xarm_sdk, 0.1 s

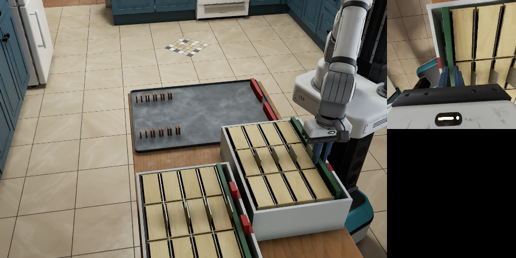R 494 333 139, 1 0 -100, 92 -38 1, 12. Base. Camera 1212 848 876, -41 -67 -62, -85 53 0
arm.set_servo_cartesian([493.8, 333.4, 139.4, 179.7, -0.2, 67.5])
arm.set_gripper_position(90)
base.move(0.0, 0.0, 0.0)

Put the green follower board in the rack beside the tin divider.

arm.set_servo_cartesian([494.6, 333.3, 134.5, 179.6, 0.1, 67.5])
arm.set_gripper_position(167)
